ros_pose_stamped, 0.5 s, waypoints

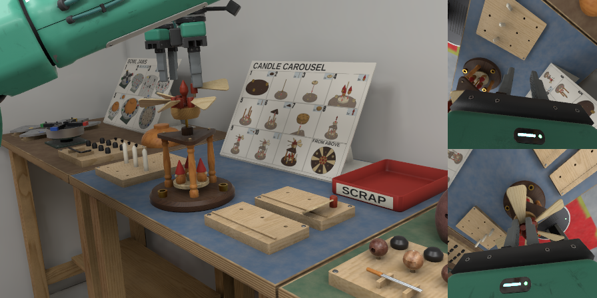R 572 -31 259, 3 -1 -100, -49 -87 -1, 13. L 652 208 251, 0 0 -100, 94 35 0, 32. Base. Camera -12 -865 362, 59 77 -24, 78 -62 -6
right_pose: {position: {x: 0.5723, y: -0.0314, z: 0.2586}, orientation: {x: 0.967, y: -0.256, z: 0.016, w: 0.001}}
right_gripper: {position: 0.0133}
left_pose: {position: {x: 0.6519, y: 0.2085, z: 0.2515}, orientation: {x: 0.572, y: 0.820, z: -0.001, w: 0.001}}
left_gripper: {position: 0.0315}
base: {forward: 0.0000, left: 0.0000, turn_left: 0.000}

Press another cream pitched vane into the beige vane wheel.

right_pose: {position: {x: 0.5725, y: -0.0331, z: 0.2481}, orientation: {x: 0.966, y: -0.257, z: 0.016, w: 0.001}}
right_gripper: {position: 0.0005}
left_pose: {position: {x: 0.6518, y: 0.2087, z: 0.2515}, orientation: {x: 0.572, y: 0.820, z: -0.001, w: 0.000}}
